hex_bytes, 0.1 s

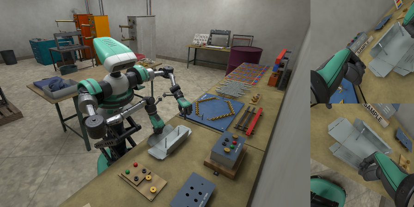R 2 683 880, -21 96 19, 75 28 -61, 0, tips 15 42 123, 23 53 125, 6 52 124, -10 43 55, -22 42 51. L 196 640 969, 16 94 -31, -41 35 84, 0, tips 21 -44 80, 18 -48 125, 6 -44 75, -10 -40 66, -22 -39 60. Base. Camera 721, -1 48 88, 100 1 0

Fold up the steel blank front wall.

8028097FA8728067F9FFF800800800800800800800800800800800800800800800800800800800800800FFF800800800800800800800800800800800800800800800800800800
